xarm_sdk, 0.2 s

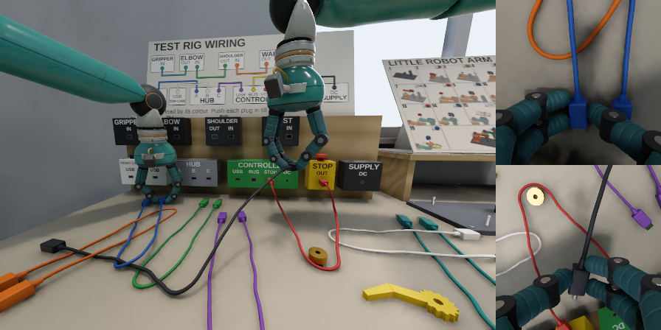R 463 -144 129, 8 -8 -99, 67 75 0, 9, tips 0 -13 145, 12 13 146, -12 12 146. L 632 139 18, 12 -1 -99, -12 99 -2, 14, tips 0 16 146, 12 -16 146, -12 -15 146. Base. Head -9 9. Camera 187 -15 171, 97 -16 -16, -16 -99 0
right.set_servo_cartesian([462.6, -143.6, 129.4, -179.8, 6.6, 138.2])
right.set_gripper_position(59)
right.move_thumb(0.0, -12.9, 144.5)
right.move_index(11.5, 13.5, 145.7)
right.move_middle(-11.5, 12.4, 146.0)
left.set_servo_cartesian([631.6, 138.8, 17.9, -178.7, 6.5, -172.8])
left.set_gripper_position(96)
left.move_thumb(0.0, 16.0, 145.7)
left.move_index(11.5, -15.8, 146.3)
left.move_middle(-11.5, -15.0, 146.4)
base.move(0.0, 0.0, 0.0)
head.move(-9.4, 9.2)

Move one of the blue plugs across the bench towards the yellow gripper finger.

right.set_servo_cartesian([462.8, -143.7, 129.5, -179.8, 6.6, 138.2])
right.set_gripper_position(0)
right.move_thumb(0.0, 5.0, 136.2)
right.move_index(11.5, 0.0, 139.7)
right.move_middle(-11.5, -1.7, 140.0)
left.set_servo_cartesian([631.6, 138.3, 16.7, -178.6, 6.5, -172.8])
left.set_gripper_position(65)
left.move_thumb(0.0, 15.0, 145.7)
left.move_index(11.5, -16.8, 146.3)
left.move_middle(-11.5, -11.0, 146.4)
base.move(0.0, -0.1, 0.0)
